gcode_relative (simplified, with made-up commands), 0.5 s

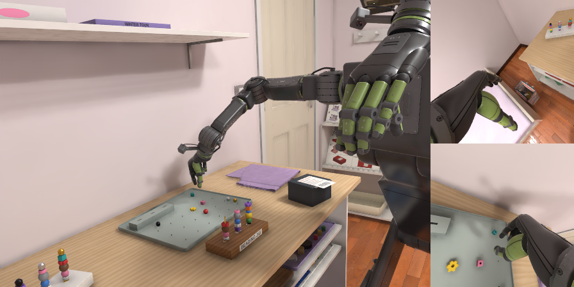R 359 -598 78, 0 -1 -100, -5 -100 1, 11, tips 15 28 125, 15 65 126, 6 44 74, -10 40 66, -21 39 60. L 509 227 403, 0 0 -100, -100 0 0, 96, tips 15 12 123, 21 -106 124, 4 -106 125, -13 -107 122, -28 -104 102. Base. Camera 933 502 511, -51 -83 -22, -84 53 -7

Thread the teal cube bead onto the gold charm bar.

T1 G91 G1 X0.5 Y-42.5 Z-20.6 A0.4 B0.2 C-8.6 S11.0
